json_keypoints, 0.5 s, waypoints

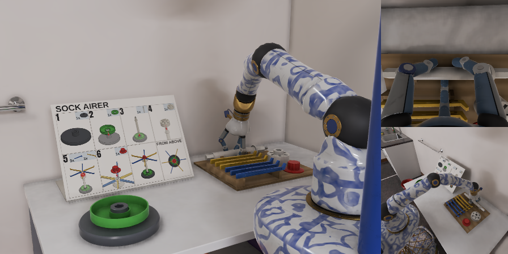R 665 -343 798, 31 -10 -95, -70 -70 -16, 39, tips 0 -24 147, 23 13 146, -28 16 147. Base. Camera -266 741 1217, 72 -66 -22, -68 -73 -1
{"arm": {"points": [627.5, -330.8, 911.4, 685.2, -322.0, 802.5, 643.9, -363.2, 793.3], "thumb": [0.0, -24.1, 146.5], "index": [22.7, 13.1, 146.4], "middle": [-27.7, 16.3, 146.6]}, "base": [0.0, 0.0, 0.000]}

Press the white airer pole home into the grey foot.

{"arm": {"points": [627.5, -330.8, 911.5, 681.3, -326.0, 801.7, 647.9, -359.3, 794.3], "thumb": [0.0, -14.5, 146.5], "index": [15.4, 9.4, 146.5], "middle": [-27.8, 15.3, 146.6]}, "base": [0.3, 0.2, 0.000]}
